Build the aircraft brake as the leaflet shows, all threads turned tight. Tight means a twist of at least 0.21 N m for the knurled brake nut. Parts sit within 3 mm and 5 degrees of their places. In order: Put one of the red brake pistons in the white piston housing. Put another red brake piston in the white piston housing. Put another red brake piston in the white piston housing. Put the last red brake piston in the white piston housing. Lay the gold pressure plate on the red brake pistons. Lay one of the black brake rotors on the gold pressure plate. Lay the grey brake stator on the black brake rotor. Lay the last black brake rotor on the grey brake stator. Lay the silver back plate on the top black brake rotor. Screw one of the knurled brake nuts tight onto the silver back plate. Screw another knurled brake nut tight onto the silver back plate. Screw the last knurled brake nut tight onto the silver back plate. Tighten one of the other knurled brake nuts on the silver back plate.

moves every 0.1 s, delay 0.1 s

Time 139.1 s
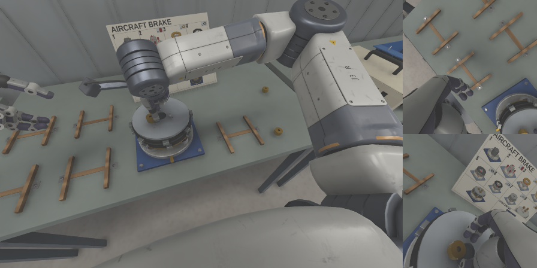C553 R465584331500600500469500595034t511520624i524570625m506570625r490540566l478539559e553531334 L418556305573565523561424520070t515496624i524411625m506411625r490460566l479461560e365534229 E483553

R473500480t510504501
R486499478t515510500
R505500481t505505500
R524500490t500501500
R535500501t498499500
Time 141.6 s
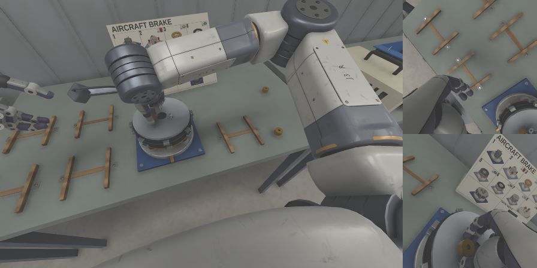C553 R463584327500600500469500595025t515526625i524566626m506566626r490540566l478539559e549531334 L418556305573564523561424520070t515496624i524411625m506411625r490460566l479461560e365534229 E483553

Rt500502500i500499500m500499500
Rt501515496i499495498m500495497r500500499l500500499
Rt503526492i498490496m500491495r500500497l501500497
R500500500500501500500t504532488i498485495m499486494
R500500500500506500500m499486494r500500497
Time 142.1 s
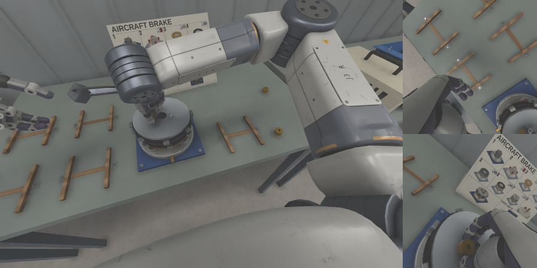C553 R463584327500600500469500595021t515528624i524564625m507564625r490540564l479539558e549531334 L418556305573564523561424520070t515496624i524411625m506411625r490460566l479461560e365534229 E483553

R500500501500512500500i497485495m499485494r500500497l501501498
R500500501500516500500l501501498
R500500500500517500500r500500497l500500498
R500500500500517500500r500500497l500500498e483494496
R500500500500517500500e484487494
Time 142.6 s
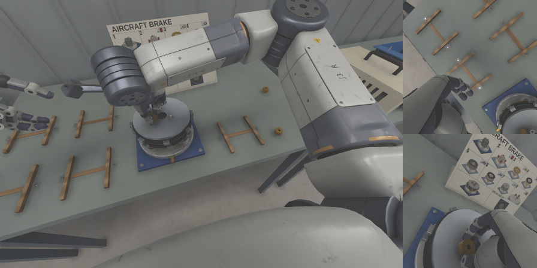C553 R463584327500600500491500600020t515529624i524564625m506564625r490540560l479540554e544530333 L418556305573564523561424520070t515496624i524411625m506411625r490460566l479461560e366534229 E483553

R500500500500517500500t504530488r500501497l500501498e484482492
R500500500500517500500e485480491
R500500500500517500500e485481490
R500500500500517500500r499501499l500501499
R500500500500516500500e485488491
